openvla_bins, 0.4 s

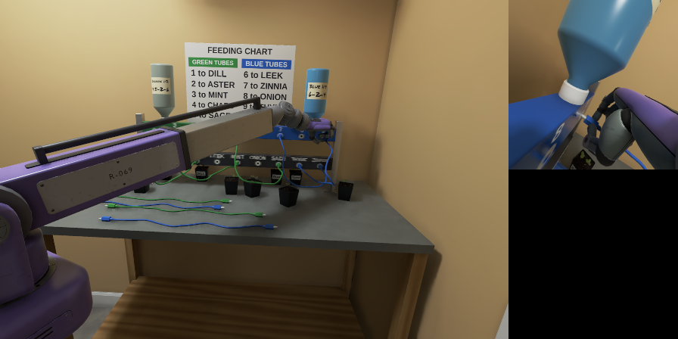R 281 -110 1043, 43 72 54, 88 -46 -8, 0, tips 18 36 105, 19 57 103, 7 32 73, -7 28 69, -17 29 62. Base. Camera 402, 3 -96 -28

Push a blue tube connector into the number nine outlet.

128 129 126 128 128 128 0 128 128 128 128 128 128 128 128 128 128 128 128 128 128 128 128 128 128
